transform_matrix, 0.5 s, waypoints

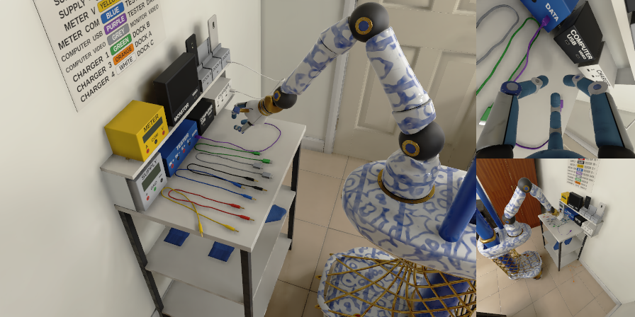R 640 -108 913, 72 -17 -68, 9 -94 33, 29, tips 0 -22 147, 20 11 147, -19 11 147. Base. Camera 180 912 1749, 31 -67 -67, -92 -38 -4
matrix: 0.691 0.089 0.718 0.640 0.297 -0.939 -0.170 -0.108 0.659 0.331 -0.675 0.913; gripper: 0.029; thumb: 0.000 -0.022 0.147; index: 0.020 0.011 0.147; middle: -0.019 0.011 0.147
base: 0.000 0.000 0.000

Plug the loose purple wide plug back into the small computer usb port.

matrix: 0.481 0.658 0.580 0.640 0.829 -0.557 -0.056 -0.134 0.286 0.507 -0.813 0.910; gripper: 0.030; index: 0.021 0.012 0.147
